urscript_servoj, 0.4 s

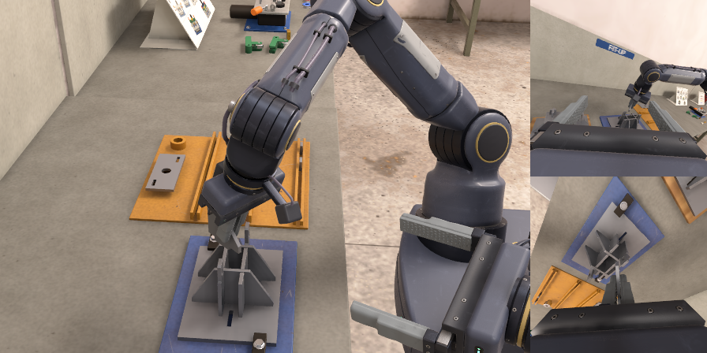R joints -26 50 35 80 -57 87 115, 456 65 168, 25 -24 -94, 68 73 -1, 6. L joints 38 -32 -31 134 61 83 72, 262 310 323, 88 -47 -7, -44 -86 26, 110. Torso joints 506. Base. Camera 356 801 736, 5 -84 -54, -100 -7 2
servoj([-0.4455, 0.8795, 0.6190, 1.3954, -1.0010, 1.5122, 2.0090]) # right
rq_move(242) # right
servoj([0.6702, -0.5562, -0.5488, 2.3424, 1.0728, 1.4565, 1.2652]) # left
rq_move(0) # left
set_torso([0.506])
set_base([0.000, 0.000, 0.0000])

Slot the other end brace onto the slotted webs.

servoj([-0.6058, 1.0399, 0.5376, 1.1081, -0.9306, 1.6631, 2.2356]) # right
rq_move(254) # right
servoj([0.6695, -0.5550, -0.5497, 2.3421, 1.0727, 1.4574, 1.2644]) # left
set_base([0.000, 0.000, 0.0001])
